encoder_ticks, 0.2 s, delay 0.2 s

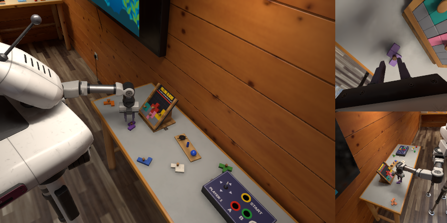R joints -78 100 94 113 83 83 96, 664 169 63, 0 1 -100, 76 -65 -1, 32. Torso joints 570. Base. Camera 38 -605 1006, 59 46 -66, 66 -74 8
1162,3180,3118,3333,2993,2991,3141,32,570,0,0,2048

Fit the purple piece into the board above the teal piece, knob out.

1183,3164,3142,3322,3016,2976,3131,32,570,0,0,2048
